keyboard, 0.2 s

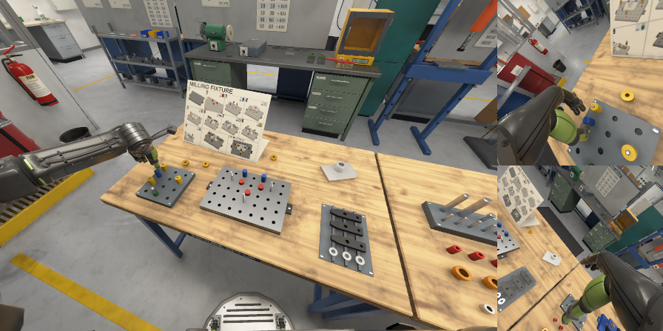R 465 94 216, 0 100 0, -2 0 100, 96, tips 15 -12 123, 21 106 124, 4 106 125, -13 107 122, -28 104 102. L -362 477 466, 0 100 -1, 63 0 -78, 28, tips 15 -25 124, 23 -68 125, 6 -68 125, -10 -40 66, -22 -39 60. Base. Head -1 46. Camera 570, 0 72 69, 100 0 0

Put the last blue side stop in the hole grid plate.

L> a9 f17 q2
